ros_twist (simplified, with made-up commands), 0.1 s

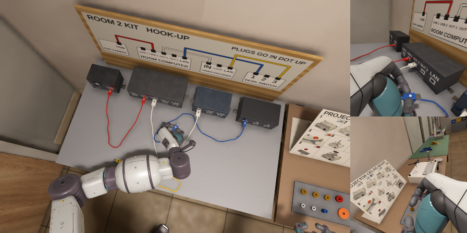R 606 -197 275, 59 43 -69, 57 -82 -3, 14, tips 24 34 133, 26 82 135, 9 54 93. L 602 432 65, 62 13 -77, 18 -98 -2, 3, tips 25 -38 134, 27 -68 137, 9 -56 78. Base. Camera 402 260 1160, 22 18 -96, 65 -76 0

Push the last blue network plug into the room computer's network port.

right_twist: {linear: {x: 0.000, y: 0.000, z: 0.000}, angular: {x: 0.00, y: 0.00, z: 0.00}}
right_gripper: {position: 0.014}
right_thumb: {thumb_x: 0.000, thumb_y: 0.000, thumb_z: 0.000}
right_index: {index_x: 0.000, index_y: 0.000, index_z: 0.000}
right_middle: {middle_x: 0.000, middle_y: 0.000, middle_z: 0.000}
left_twist: {linear: {x: 0.060, y: 0.103, z: -0.018}, angular: {x: 0.01, y: 0.10, z: 0.66}}
left_gripper: {position: 0.000}
left_thumb: {thumb_x: 0.000, thumb_y: 0.000, thumb_z: 0.000}
left_index: {index_x: 0.000, index_y: 0.000, index_z: 0.000}
left_middle: {middle_x: 0.000, middle_y: 0.000, middle_z: 0.000}
cmd_vel: {linear: {x: 0.000, y: 0.000}, angular: {z: 0.00}}
